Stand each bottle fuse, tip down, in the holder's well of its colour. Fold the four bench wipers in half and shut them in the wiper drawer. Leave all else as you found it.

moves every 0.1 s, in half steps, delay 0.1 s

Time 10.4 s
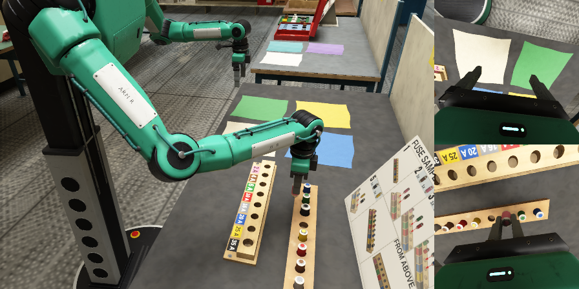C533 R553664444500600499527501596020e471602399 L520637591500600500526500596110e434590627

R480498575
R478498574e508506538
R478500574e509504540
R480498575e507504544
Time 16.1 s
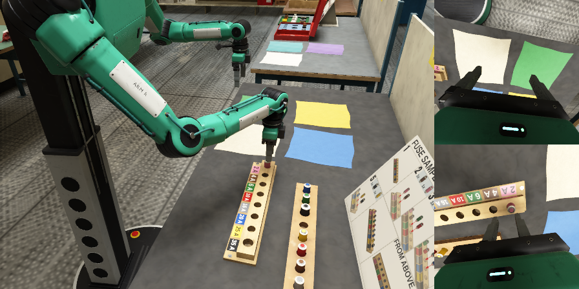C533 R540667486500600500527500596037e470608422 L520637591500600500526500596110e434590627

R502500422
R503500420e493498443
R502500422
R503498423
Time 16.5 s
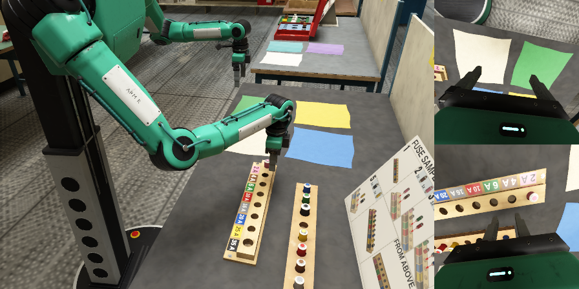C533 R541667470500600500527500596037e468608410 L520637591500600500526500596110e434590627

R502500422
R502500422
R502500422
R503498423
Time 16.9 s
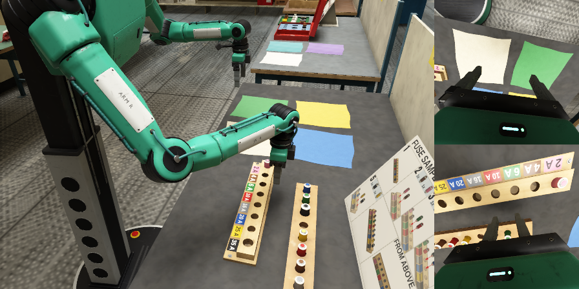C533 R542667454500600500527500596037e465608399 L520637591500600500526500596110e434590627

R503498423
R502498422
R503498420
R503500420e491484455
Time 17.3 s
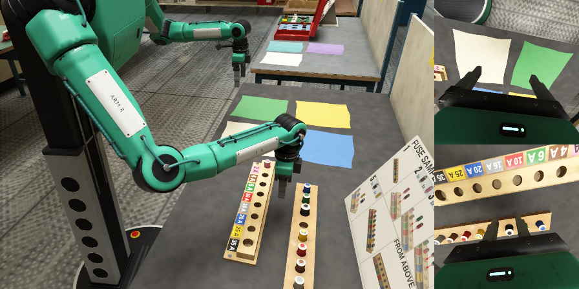C533 R544667437500600500527500596037e462606390 L520637591500600500526500596110e434590627

R502500422
R503498423
R503498423
R503498420
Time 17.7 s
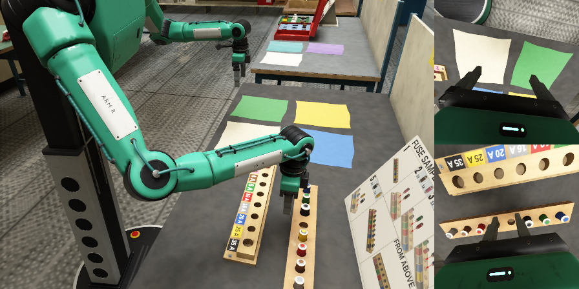C533 R545667421500600500527500596037e460603381 L520637591500600500526500596110e434590627

R502498422
R502500422501500498500
R502500422
R503498423
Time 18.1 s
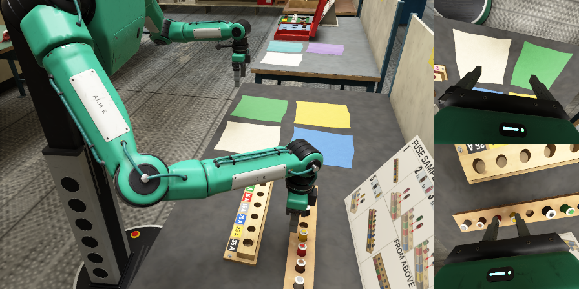C533 R546667404500600500527499596037e457600374 L520637591500600500526500596110e434590627

R504500426
R502506429
R501520445
R499536462
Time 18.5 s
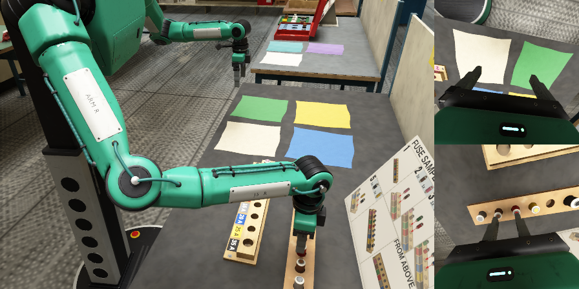C533 R547668389501600501527499596037e456598370 L520637591500600500526500596110e434590627

R498548481
R498550495
R499544502
R497532501
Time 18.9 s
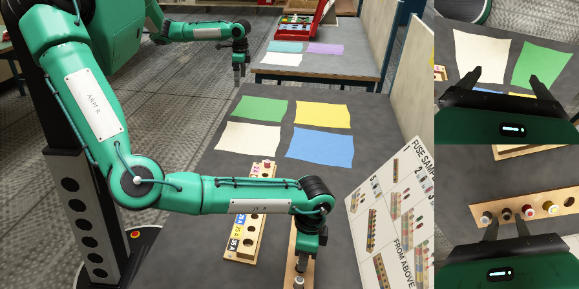C533 R547679385500600501527499596037e458600374 L520637591500600500526500596110e434590627

R497516501
R498504499
hold
hold
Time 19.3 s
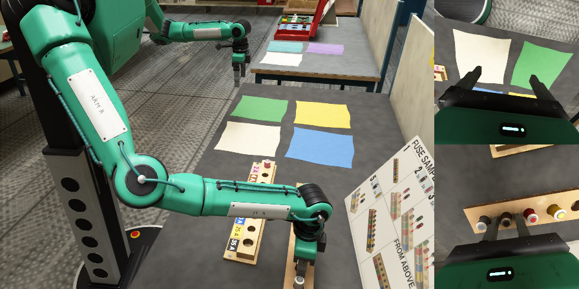C533 R547682385501600500527500596037e458600375 L520637591500600500526500596110e434590627

R498498499500500500495
hold
R497498501500500500495
hold
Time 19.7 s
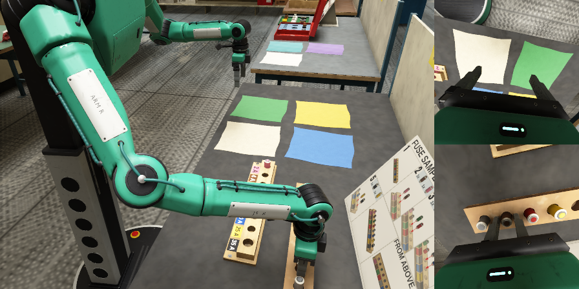C533 R547682385500600500527500596027e458600375 L520637591500600500526500596110e434590627

R496498498500500500495
hold
R498498499500500500495
hold
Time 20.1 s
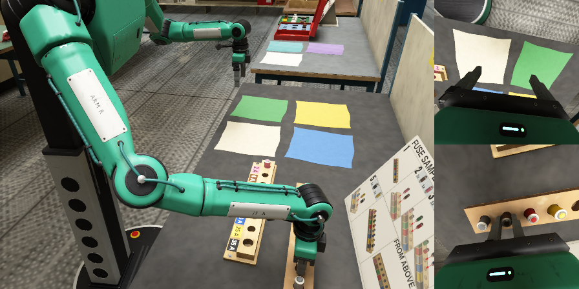C533 R547682385500600500527500596021e458600375 L520637591500600500526500596110e434590627

R498498499500500500495
R498498499
R498498499500500500495
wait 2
R497482501
R497464501e499488484
R498448499
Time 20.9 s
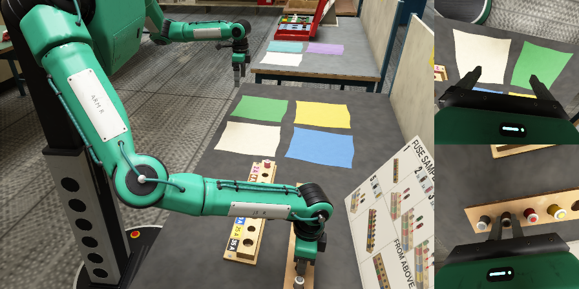C533 R547680385500600500527500596020e458599373 L520637591500600500526500596110e434590627

R497438501
R495438509
R495446522
R494464542
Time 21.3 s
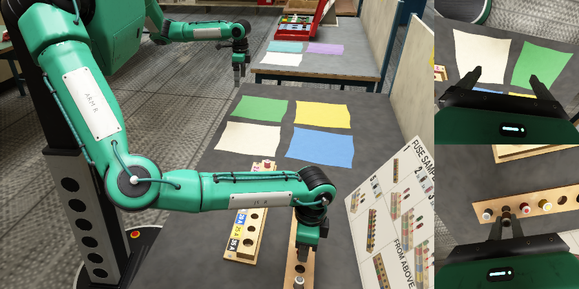C533 R547667386500600500527500596020e456597369 L520637591500600500526500596110e434590627

R492480559
R490492571
R490496576
R489498578
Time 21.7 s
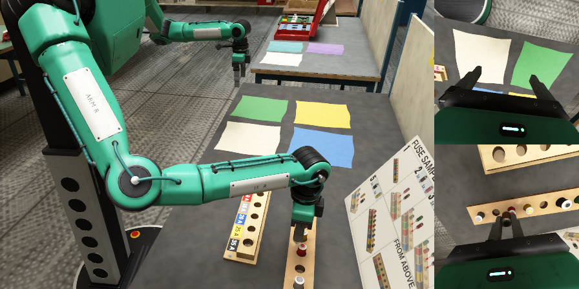C533 R546664400500600500527500596020e457599373 L520637591500600500526500596110e434590627

R490498576
R490500576
R490498576
R489498578e515510532
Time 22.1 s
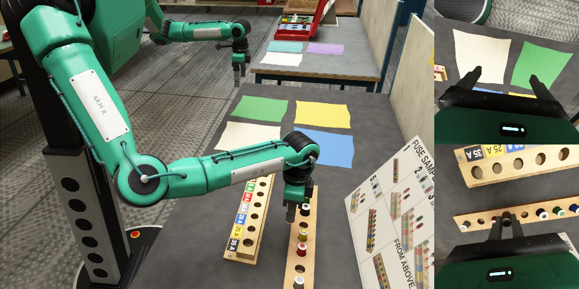C533 R544664416500600500527500596020e458603380 L520637591500600500526500596110e434590627

R490498576
R490498576
R490498576
R490498576
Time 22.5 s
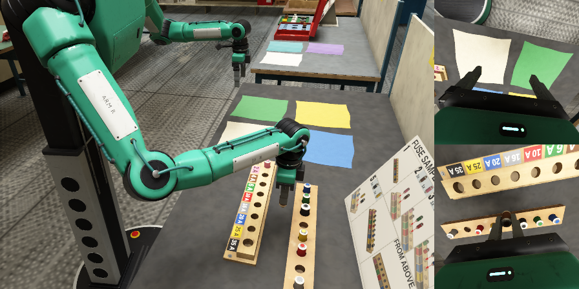C533 R542664433500600500527500596020e461605388 L520637591500600500526500596110e434590627

R490498576
R489498575
R489498575
R490498576
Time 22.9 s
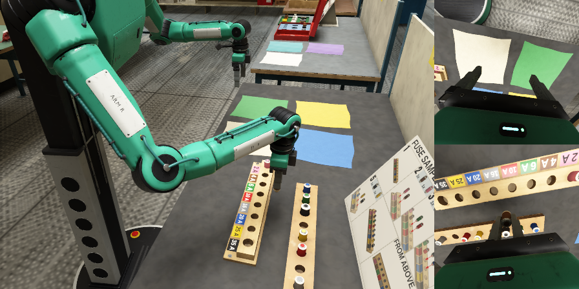C533 R540664450500600500527500596020e464608398 L520637591500600500526500596110e434590627

R490498576
R491498574
R491498574
R490498576e516498551
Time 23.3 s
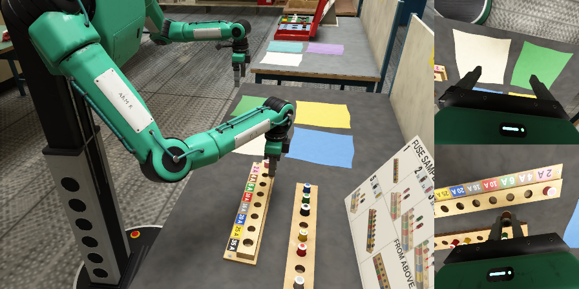C533 R538664466500600500527500596020e466609409 L520637591500600500526500596110e434590627

R490500571e516498548
R491512552e509500540
R493526530e502502530
R496532512e500502518
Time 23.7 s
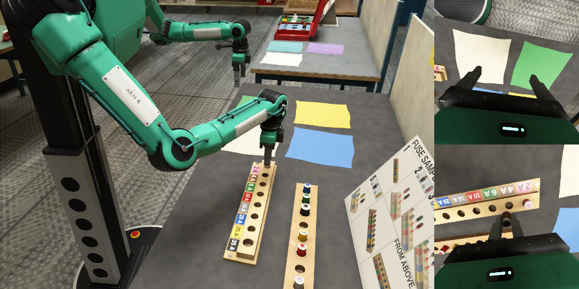C533 R537666480500600500527500596020e468609417 L520637591500600500526500596110e434590627

R497528501
R499516497
hold
hold
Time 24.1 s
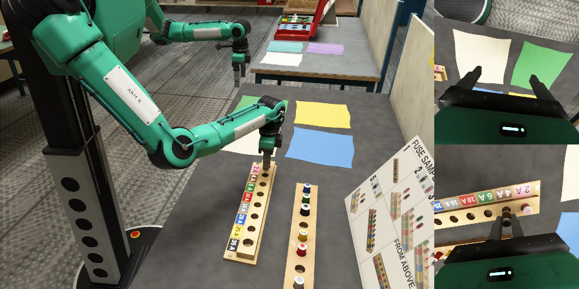C533 R537671481500600500527500596020e467610418 L520637591500600500526500596110e434590627

hold
R496498498
hold
R496500498
R496502498
R496506498
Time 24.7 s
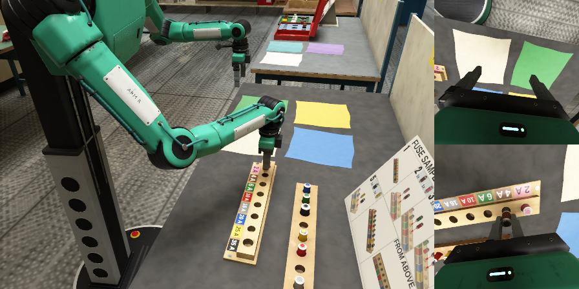C533 R537672481500600500527500596020e467610418 L520637591500600500526500596110e434590627

R496508498
R496510498
R496510498
R498510499
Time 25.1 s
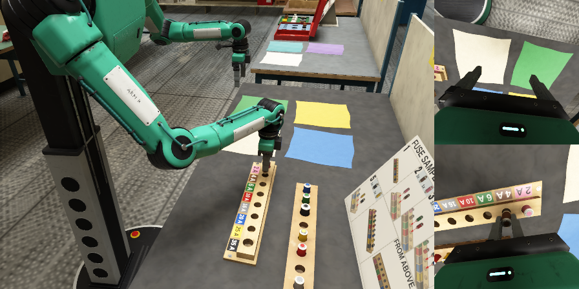C533 R536674481500600500527500596020e467610419 L520637591500600500526500596110e434590627

R498510499
R498508499
R498508499
R498510499
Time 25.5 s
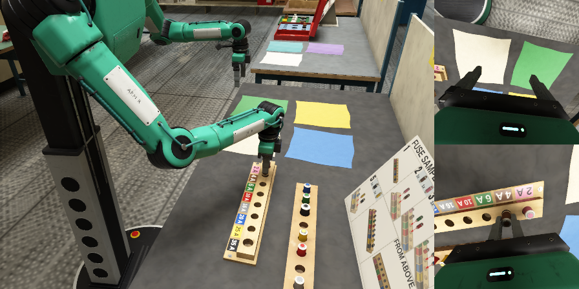C533 R536676481500600500527500596020e466610419 L520637591500600500526500596110e434590627

R496510498
R497510496
R499510497
R498508499
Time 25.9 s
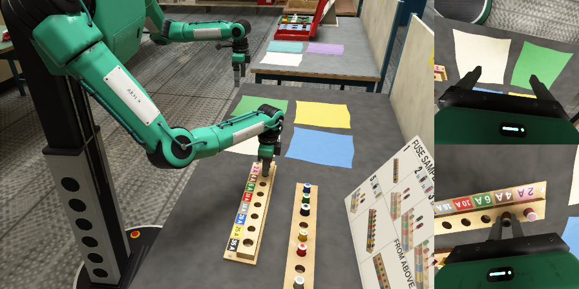C533 R536679481500600500527500596020e466611420 L520637591500600500526500596110e434590627

R498508499
R496506498
R496504498
hold
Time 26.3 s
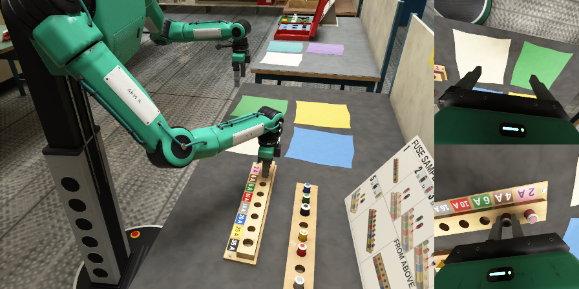C533 R536680481500600500527500596020e466611421 L520637591500600500526500596110e434590627

R498498499
hold
hold
hold
hold
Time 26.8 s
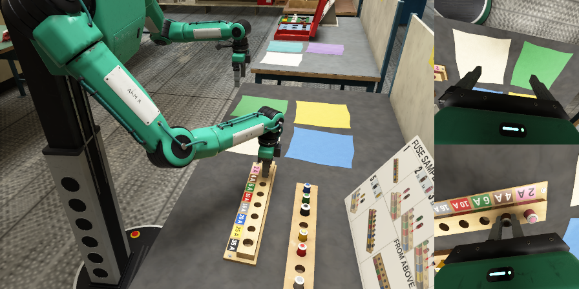C533 R536680481500600500527500596020e466611421 L520637591500600500526500596110e434590627

hold
R497498496500500500517
hold
hold
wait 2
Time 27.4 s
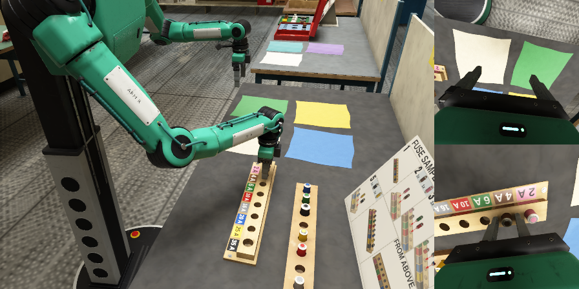C533 R536680481500600500527500596037e466611421 L520637591500600500526500596110e434590627

hold
R498496499
R498484499
R498468499
R499454497
R500448496
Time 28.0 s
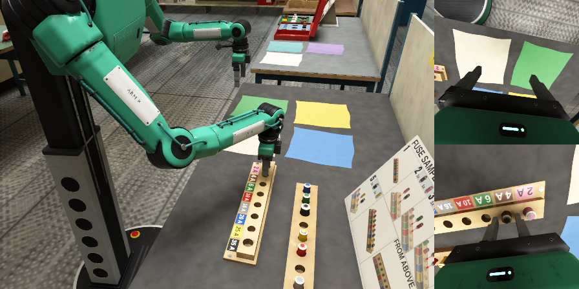C533 R536675481500600500527500596037e466611419 L520637591500600500526500596110e434590627

R508452484
R519464472
R532478460
R540490453
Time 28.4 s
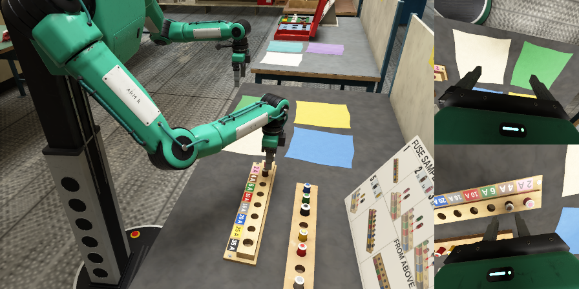C533 R541667476500600500527500596037e469608416 L520637591500600500526500596110e434590627

R543498446
R544498444
R542498445
R542498445
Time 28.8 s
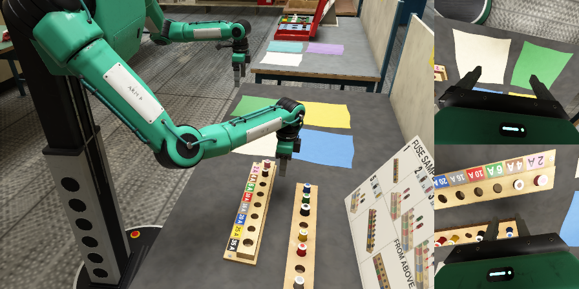C533 R551667464500600500527500596037e473605412 L520637591500600500526500596110e434590627

R543498446
R543498446
R541502447
R536508451
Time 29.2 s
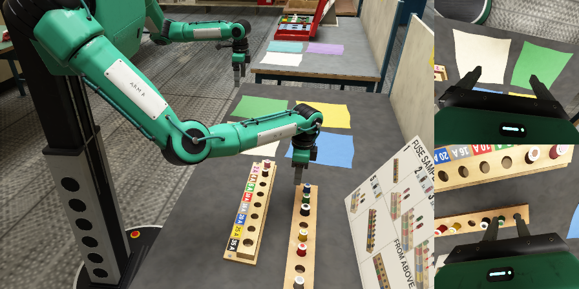C533 R560667453500600500527500596037e478600410 L520637591500600500526500596110e434590627

R525522464
R516536477
R507546490
R501548498
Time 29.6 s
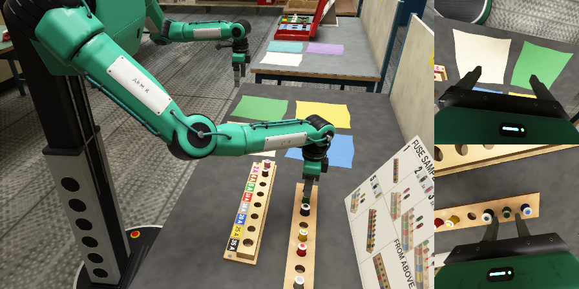C533 R565675448500600500527500596037e481598413 L520637591500600500526500596110e433590627

R496540498
R496528498
R496514498
hold
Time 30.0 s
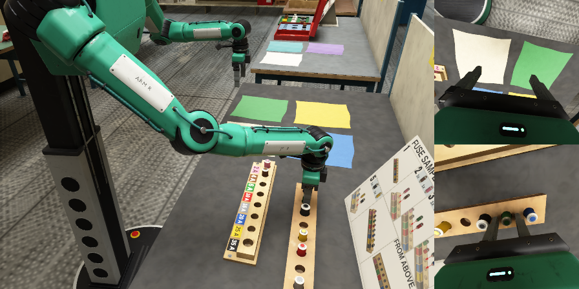C533 R565681448500600500527500596037e481598417 L520637591500600500526500596110e434590627

hold
R496498498500502500495
hold
R498498499500500500495
